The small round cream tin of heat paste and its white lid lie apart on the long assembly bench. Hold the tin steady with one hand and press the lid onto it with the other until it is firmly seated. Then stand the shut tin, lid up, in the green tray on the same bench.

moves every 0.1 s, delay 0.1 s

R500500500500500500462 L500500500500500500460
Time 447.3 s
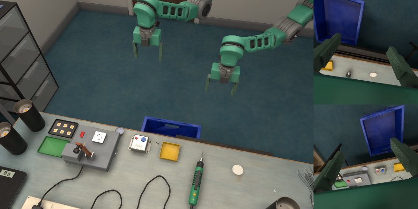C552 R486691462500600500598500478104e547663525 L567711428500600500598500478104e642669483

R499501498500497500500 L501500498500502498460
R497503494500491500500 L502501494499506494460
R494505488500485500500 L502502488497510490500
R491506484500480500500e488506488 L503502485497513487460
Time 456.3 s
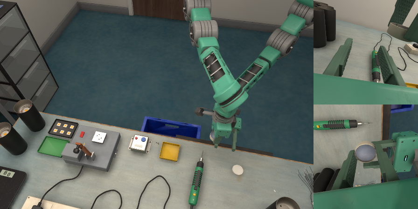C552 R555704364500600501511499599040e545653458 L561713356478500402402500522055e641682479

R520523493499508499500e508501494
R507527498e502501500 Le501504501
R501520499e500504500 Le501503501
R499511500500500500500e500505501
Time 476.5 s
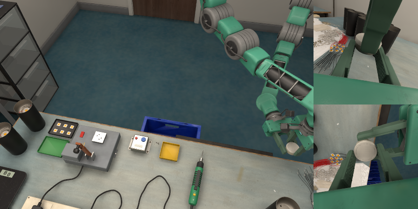C552 R625712357501600498486502599046e579654440 L625714351513501401401500487041e657683495

R500503499
hold
hold
R499503500501500500500
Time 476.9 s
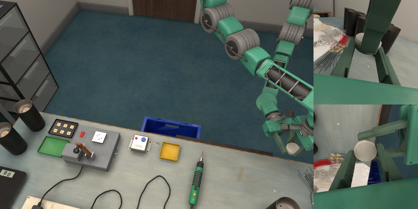C552 R625712356500600498487502599046e579653440 L626714351514501401401500486041e657683494

hold
hold
hold
R500503500501500501500
hold
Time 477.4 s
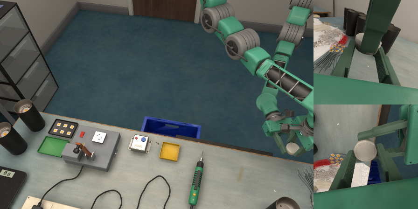C552 R625712356501600499487501599046e579653440 L625714351513501401401500487041e657683494

R500503499
R499503500500500500500
R499503500
hold
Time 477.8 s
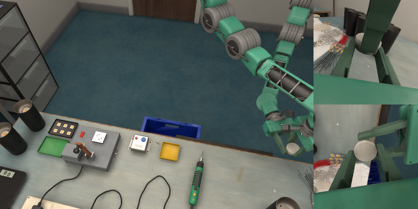C552 R625712356500600500487500599046e580653439 L626714351513501401401500487041e657683494

hold
R500502499499500500500
R500501499498500500500
hold
hold
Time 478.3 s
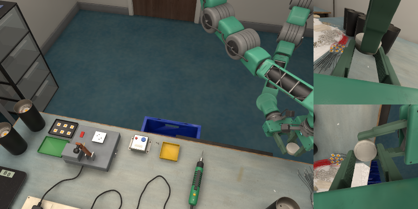C552 R625712356500600499487501599046e580653440 L625713351513501401401500487041e657683494

hold
R499503500500500500500
R499504501501500500500
R499505502502500501500
R500505501502500501500
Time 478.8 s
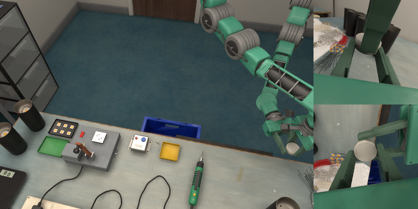C552 R625712356500600499487501599046e579653440 L625714351513501401401500487041e657683494

R500505501502500501500
hold
R499504501501500500500
hold
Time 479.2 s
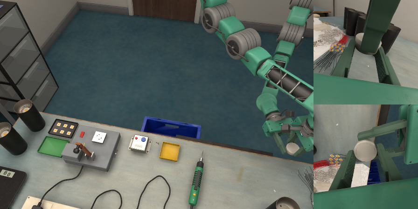C552 R625712356500600501487499599046e580652439 L626714351513502401401500487041e657683495

hold
R499504500500498500500
R500504500499496500500
R499504500499494500500
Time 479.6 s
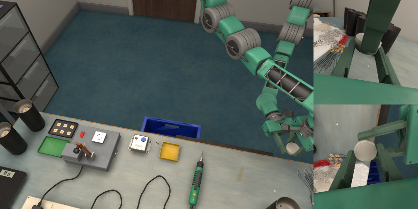C552 R625712356500600500485500599046e580652439 L625714351514501401401500486041e657683494

R500504501499493500500
R500503500499494500500
R500503500500494500500
R500503500500494500500
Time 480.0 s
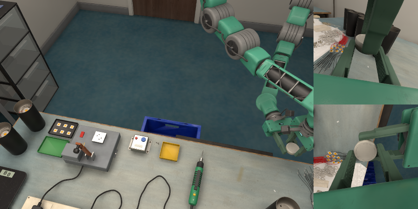C552 R625712356500600499477501597046e580653440 L625713351514501401401500486041e657683494

R500503500500494500500
R500503501501494501500
R499503501501494501500
hold
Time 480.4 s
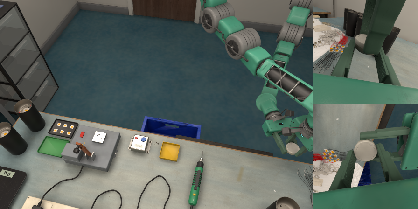C552 R625712357500600500469500595046e580652439 L625713352514501401401500486041e657683494

hold
hold
hold
R500505501 L500498500
R500507502 L500496500
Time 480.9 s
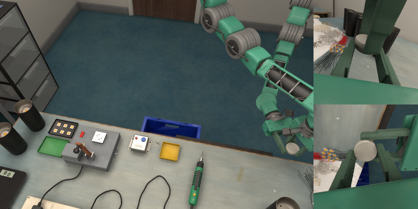C552 R625712357500600500467500594046e580652439 L625713352513501401401500487041e657683495

R499511504 L500493500
R499514505 L499489499
R498516506501500500500 L499486499
R498518506 L499484498
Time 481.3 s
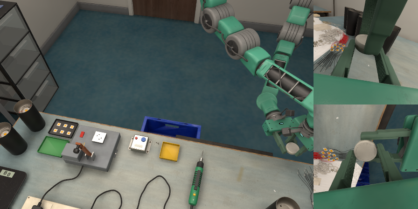C552 R625713357500600499467501594046e580653440 L626714352513503401401500487041e657683495

hold
hold
hold
R497519505 L498487498
R498513503 L498492498
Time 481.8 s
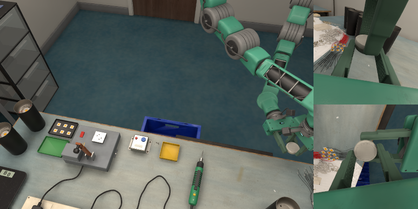C552 R625712357501600499467501594046e579653440 L626713352513503401401501487041e658682495

R498507500 L498497498
R499503498 L499502499
R500500498 L499507500
R500500500 L500509502
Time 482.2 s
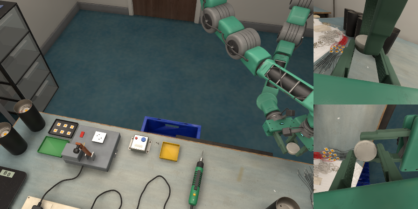C552 R625711356500600500467500594046e580652439 L625712351514501401401500486041e657683494

hold
hold
hold
hold
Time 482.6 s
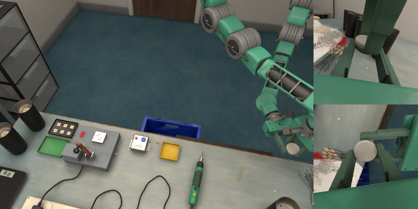C552 R625712356500600500467500594046e580652439 L625712351514500401401500486041e657683494

hold
hold
B498496501
B495489502
B491480504
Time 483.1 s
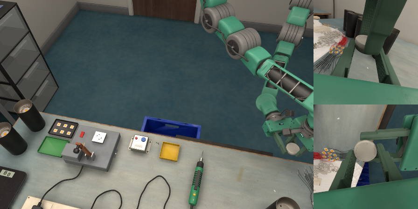C552 R625712356500600500467500594046e579652439 L625712351514500401401500486041e656683494

B487472506
B483465508
B481459509
L500508503 B478452511
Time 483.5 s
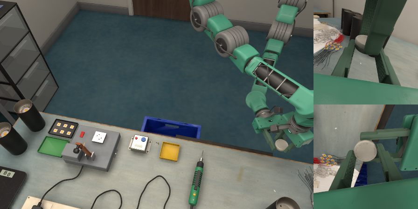C552 R614712361500600500465500594046e569652442 L614712356516500401401500484041e645683499

R499499500 B476447512
B474443513
B472440514
B471437514
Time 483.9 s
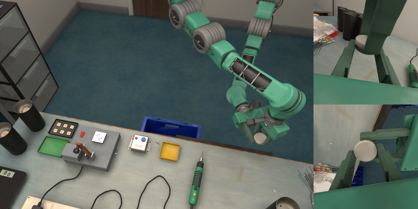C552 R595712368500600500462499592046e548652448 L595713363519500402402500481041e622683507

B471436514
B470434515
B471436515
B472438514
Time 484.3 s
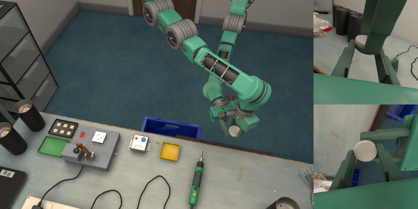C552 R571712377500600500458499591046e521652454 L572713372524500403403500476041e593683516

B472440513
B474444512
B476448512
B478453511
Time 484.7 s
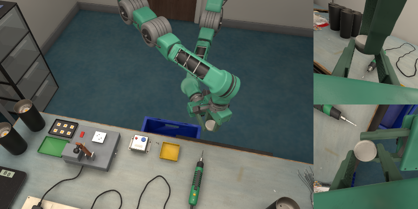C552 R549712383500600501454499589046e496652458 L550713378527500404404500473041e565683523

B481459509
B484466508
B488474506
B492481504
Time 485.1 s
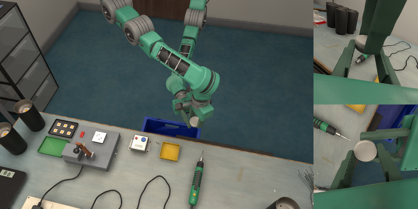C552 R535712387500600500452499588046e479652461 L536713382530500405405500470041e545683528

B495490502
hold
hold
hold
